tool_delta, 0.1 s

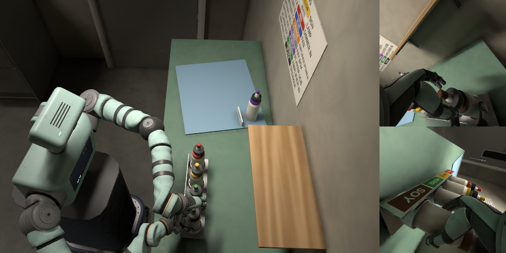R 14 1210 363, 84 53 -7, 9 0 100, 60, tips 13 3 105, 18 76 106, 4 75 105. L 19 1100 363, 0 100 0, -88 0 -48, 55, tips 12 -5 105, 20 -73 105, 5 -73 105. Base. Camera 1306, 0 83 55, 100 0 0

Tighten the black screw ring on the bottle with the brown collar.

R500500500500500500493t500504500i500496500m500495500 L499500518500500487501t500500500i500500500m500500500
